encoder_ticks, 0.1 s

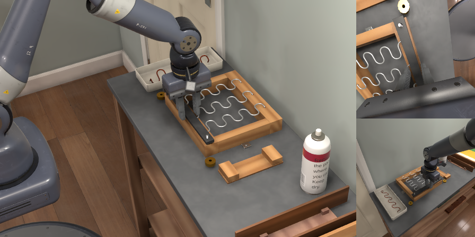R joints 7 42 86 0 51 -95, 524 -55 55, 0 0 -100, -100 3 0, 30. Torso joints 358. Camera 44 -1121 985, 30 72 -63, 90 -44 -7
2125,2523,3032,2048,2633,967,30,358

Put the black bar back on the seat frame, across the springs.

2124,2523,3033,2049,2632,968,32,358
